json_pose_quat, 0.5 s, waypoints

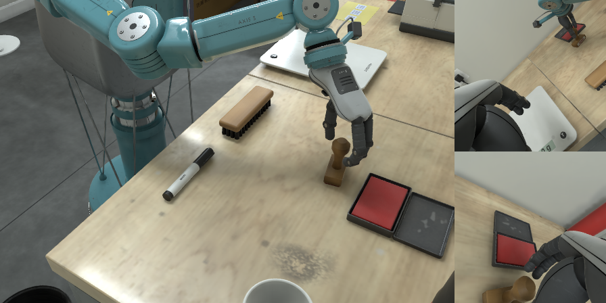R 723 -235 69, 0 0 -100, 82 -58 0, 51, tips 15 13 124, 21 79 125, 4 79 125. L 369 42 217, 0 0 -100, -100 0 0, 96, tips 15 12 123, 21 -106 124, 4 -106 125. Camera 859 -797 536, -41 63 -66, 85 53 -1
{"right": {"position": [0.723, -0.235, 0.069], "rotation": [0.000, -0.888, -0.461, -0.001], "gripper": 0.051, "thumb": [0.015, 0.013, 0.124], "index": [0.021, 0.079, 0.125], "middle": [0.004, 0.079, 0.125]}, "left": {"position": [0.369, 0.042, 0.217], "rotation": [0.000, 0.707, -0.707, 0.000], "gripper": 0.096, "thumb": [0.015, 0.012, 0.123], "index": [0.021, -0.106, 0.124], "middle": [0.004, -0.106, 0.125]}}

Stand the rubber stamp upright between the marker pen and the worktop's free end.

{"right": {"position": [0.723, -0.235, 0.049], "rotation": [0.001, -0.887, -0.461, -0.001], "gripper": 0.036, "thumb": [0.015, 0.020, 0.124], "index": [0.021, 0.070, 0.126], "middle": [0.004, 0.071, 0.125]}}
